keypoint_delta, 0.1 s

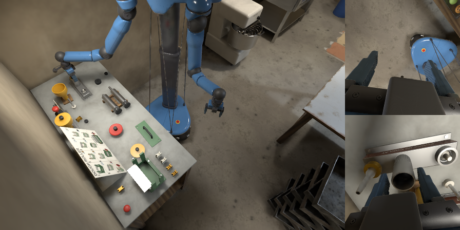R -785 1250 1086, 0 100 0, 68 0 -74, 57. L 297 1206 732, 0 100 0, -97 0 26, 94. Base. Camera 1380, 1 86 51, 100 -1 0

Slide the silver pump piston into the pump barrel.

R500472494501501494504501510 L500500500 B500500500
